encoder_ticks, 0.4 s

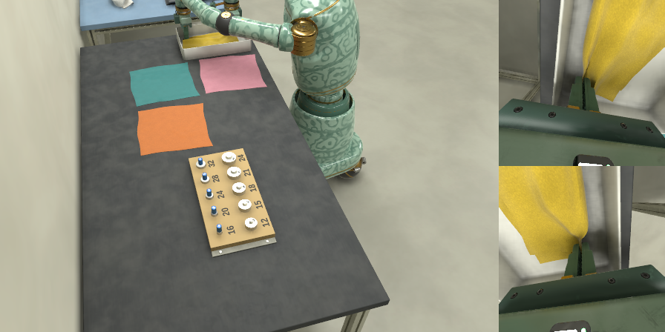R joints 105 31 -76 121 -134 127 24, 460 -95 22, 1 0 -100, 35 -94 0, 4. L joints 111 -11 -78 37 121 -120 -72, 665 -33 24, 0 0 -100, -34 94 0, 2. Torso joints 119. Base. Camera 230 1783 1078, 5 -69 -72, -100 -8 0
3242,2401,1180,3429,520,3491,2326,4,3312,1926,1160,2469,3427,681,1228,2,119,0,0,2048

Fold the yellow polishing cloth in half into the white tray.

3245,2401,1177,3425,520,3492,2324,0,3313,1924,1161,2467,3427,682,1228,0,118,0,0,2048
